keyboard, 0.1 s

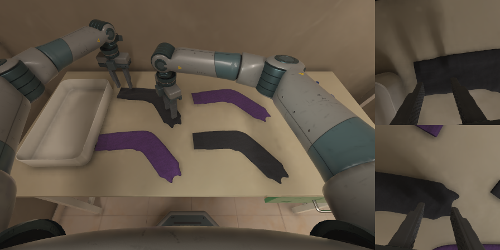R -73 559 465, 0 100 0, 51 0 -86, 50. L -316 560 633, 0 100 0, 100 0 -8, 50. Base. Head 0 55. Camera 1422, 0 82 57, 100 0 0

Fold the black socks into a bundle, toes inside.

R> f4 w1 L> f4
